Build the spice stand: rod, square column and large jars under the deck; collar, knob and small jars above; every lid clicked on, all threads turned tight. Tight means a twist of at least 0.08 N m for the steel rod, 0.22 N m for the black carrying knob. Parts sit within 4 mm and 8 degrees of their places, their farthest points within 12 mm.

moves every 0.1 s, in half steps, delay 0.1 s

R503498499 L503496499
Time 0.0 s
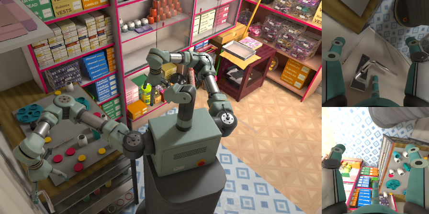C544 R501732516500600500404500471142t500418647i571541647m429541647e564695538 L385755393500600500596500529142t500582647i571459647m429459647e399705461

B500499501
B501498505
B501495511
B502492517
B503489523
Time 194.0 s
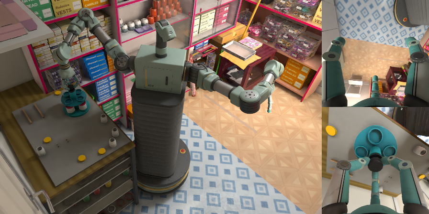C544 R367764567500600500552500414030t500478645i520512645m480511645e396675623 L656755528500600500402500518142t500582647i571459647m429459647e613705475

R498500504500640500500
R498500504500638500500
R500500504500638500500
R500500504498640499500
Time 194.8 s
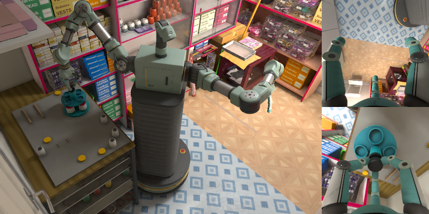C544 R367764567500600500416500445030t500477645i520511645m480511645e400656606 L656755528500600500402500518142t500582647i571459647m429459647e613705475

R499500502500640500500e500496491
R499500502500640500500e499500497
R499500502498640499500e498500499
R499500502498640499500e498500499
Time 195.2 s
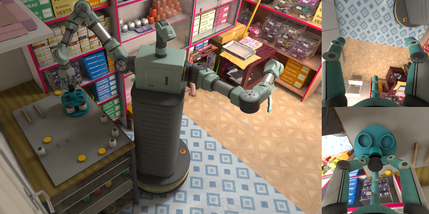C544 R367764567500600500402500519030t500477645i520511645m480511645e400656604 L656755528500600500402500518142t500582647i571459647m429459647e613705475

R499500502500636500500e499496493
R499500502500620500500e499494488
R497500501500596500500
R497500501499560502500
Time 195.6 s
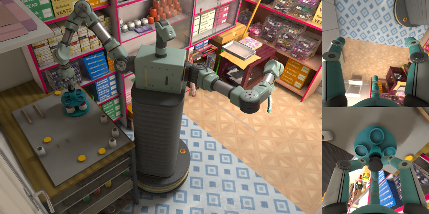C544 R367764567500600500441500581030t500477645i520511645m480511645e400656604 L656755528500600500402500518142t500582647i571459647m429459647e613705475

R497500501500532500500
hold
hold
hold
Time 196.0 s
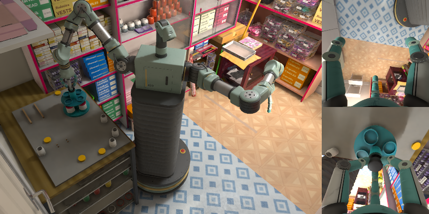C544 R367764567500600500465500593030t500477645i520511645m480511645e400654601 L656755528500600500402500518142t500582647i571459647m429459647e613705475

Rt500522488i475484483m525483484
R499498502499492502500t500508497i491494496m509494496
R499498502499454502500t500499500i501500500m499500500
R499500502499410502500t500498500i502501500m499501500e493540556
R499502502500376500500t500497500i503501500m498502500
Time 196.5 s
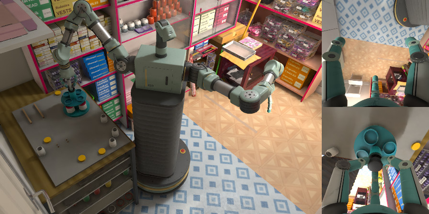C544 R367764567500600500460500592032t500476646i521512645m479511646e400654602 L656755528500600500402500518142t500582647i571459647m429459647e613705475

R500502504500360500500
R500500504500356500500i502500500e486570571
R501498503502356501500t500499500i501501500m498501500
R501498503502356501500t500498500i502501500m498502500e485574559
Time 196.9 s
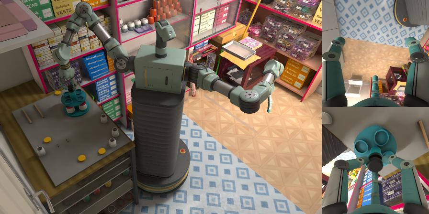C544 R367764567500600499410500543038t500473646i524513645m477513646e398664614 L656754528500600500402500518142t500582647i571459647m429459647e613705475

R499498502502356501500t500497501i502502501m498502501
R499498502500356500500i502502501m498502501
R499498502500354500500e487572542
R499498502500354500500
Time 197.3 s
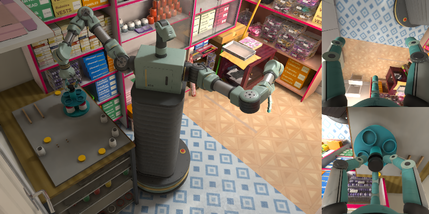C544 R367764567500600500406500466043t500470646i526514646m474515646e396675623 L656754528500600500402500518142t500582647i571459647m429459647e613705475

R499498502500354500500e485576533
R499498502500356500500
R498498504500356500500e488572525
R498498504500356500500
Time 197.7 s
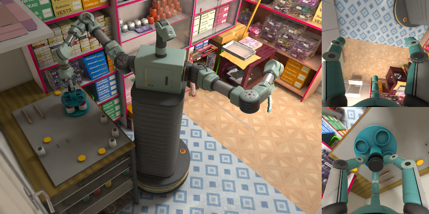C544 R367764567500600500459500409044t500470647i526515646m474515647e394686629 L656754528500600500402500518142t500582647i571459647m429459647e613705475

R499500502499356502500e488572516
R499498502501356503500
R500498500501356503500e485570508
R499498502502354501500
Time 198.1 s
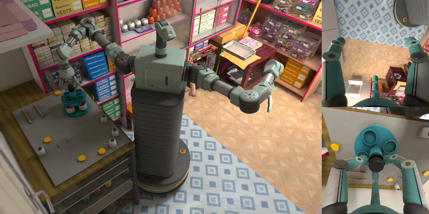C544 R366764567500600499537499407044t500470647i526515646m474515647e393698632 L656754528500600500402500518142t500582647i571459647m429459647e613705475

R500498500500354500500e486568502
R499500502500354500500e486568498
R499498502500356500500
R499498502502356501500e486564493
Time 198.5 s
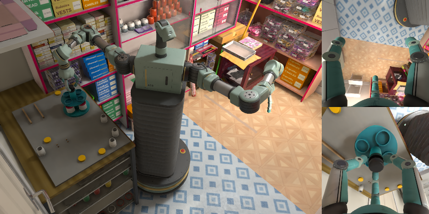C544 R366764567500600500593500462044t500470647i526515646m474515647e391708633 L656754528500600500402500518142t500582647i571459647m429459647e613705474

R502498501502356501500
R502500501499356502500e490564489
R502498501500356500500
R502498501500356500500e493540492
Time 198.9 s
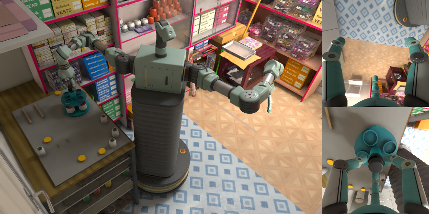C544 R366764567500600500592500540044t500470647i526515646m474515647e389718632 L656754528500600500402500518142t500582647i571459647m429459647e613705474

R502498501500354500500e495522496
R502498501500354500500e498512499
R501498503500354500500
R501498503500356500500
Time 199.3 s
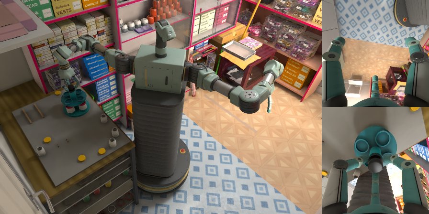C544 R367764567500600500535500594044t500470647i526515646m474515647e388723631 L656754528500600500402500518142t500582647i571459647m429459647e613705475

R501498503499360502500
R502498501499378502500e493544488
R501498503499402502500
R501500503500438500500
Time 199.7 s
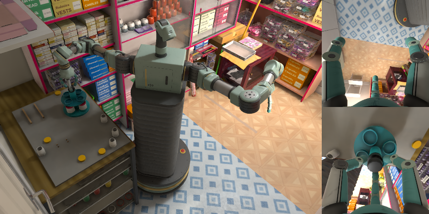C544 R367764567500600500460500592044t500470647i526515646m474515647e387728630 L656754528500600500402500518142t500582647i571459647m429459647e613705474

R499498502
hold
hold
R501498503
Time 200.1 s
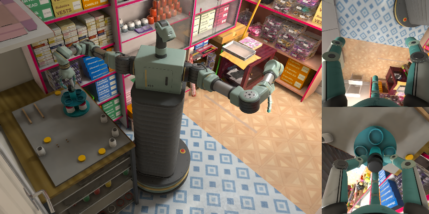C544 R367764567500600500437500578044t500470647i526515646m474515647e387731629 L656754528500600500402500518142t500582647i571459647m429459647e613705475

hold
Rt500505500i496498500m504497500
hold
Rt500505500i496498500m505497500
Rt500505500i496498500m505498500
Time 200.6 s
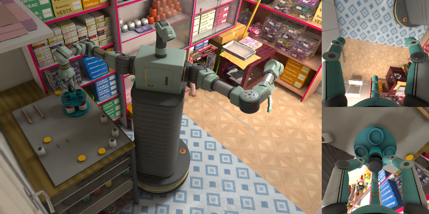C544 R367764567500600500437500578037t500474647i523513646m477513647e387731629 L656754528500600500402500518142t500582647i571459647m429459647e613705475

Rt500499500i496498500m501500500
Rt500501499i500499500m502499499
Rt500513495i486491493m516490492
Rt500523490i475485485m527484484
R499498502500524500500t500523489i473485484m528484483
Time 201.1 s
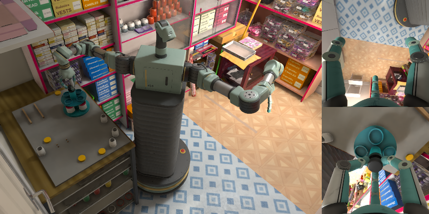C544 R367764567500600500437500578032t500476646i520512646m479512646e387731629 L656754528500600500402500518142t500582647i571459647m429459647e613705475

R499498502500566500500
R499498502500608500500e505462509
R499498502500634500500m526483483
R499498502500642500500e506450510
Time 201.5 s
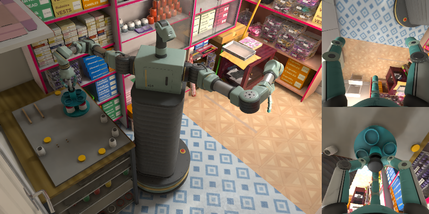C544 R367764567500600500478500597030t500477646i520512646m480512646e387727630 L656754528500600500402500518142t500582647i571459647m429459647e613705475

R499498502500644500500
R499498502500644500500e507444508
R497498501500644500500
R496498503500646500500e510438507
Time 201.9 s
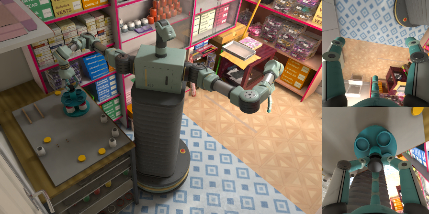C544 R367764567500600500545500589030t500477646i520512646m480512646e388720632 L656754528500600500402500518142t500582647i571459647m429459647e613705474

R498498504500646500500
R498498504499646502500t500524488i471483481m530481480e512442503
R498498504499644502500t500527485i468481477m533479476
R498498504499644502500t500530483i466479473m536478472
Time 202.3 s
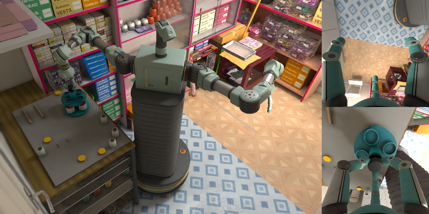C544 R367764567500600500598500520030t500477646i520512646m480512646e390707633 L656755528500600500402500518142t500582647i571459647m429459647e613705474

R498498504498644499500e513434495
R498498504498646499500t500529483
R498498504498646499500m535477472e513436491
R498498504500646500500
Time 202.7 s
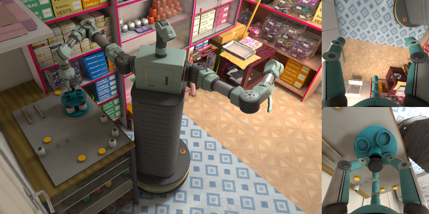C544 R367764567500600500588500452030t500478646i520512646m480512646e392699632 L656755528500600500402500518142t500582647i571459647m429459647e613705475

R498498504500646500500e510436483
R498498504500644500500
R500498504500644500500
R500498504500644500500e514430471
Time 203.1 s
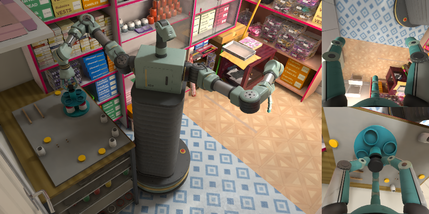C544 R367765567500600500527500404030t500478646i520512646m480512646e394688629 L656754528500600500402500518142t500582647i571459647m429459647e613705475

R500498504500646500500
R500498504498646499500e513434464
R501498503498646499500
R501498503498646499500e512432452
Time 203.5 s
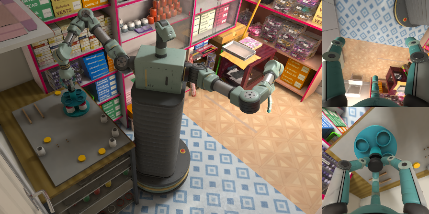C544 R367765567500600500450500414030t500478646i520512646m480512646e396677624 L656754528500600500402500518142t500582647i571459647m429459647e613705475

R501498503500646500500
R499498502500646500500e510434441
R499498502500646500500
R499498502498644499500
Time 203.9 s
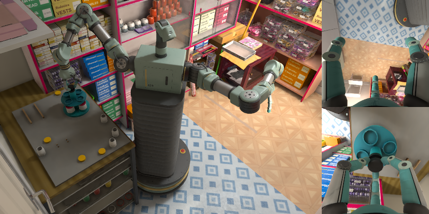C544 R367765567500600500403500476030t500477646i520512646m480512646e398666616 L656754528500600500402500518142t500582647i571459647m429459647e613705475

R499498502498644499500t500527485i467481476m532478475e510444432
R499498502498644499500t500521490i474484483m526481483e507462448
R499500502500646500500i474485484m525481483e503478466
R499500502500634500500e502492487
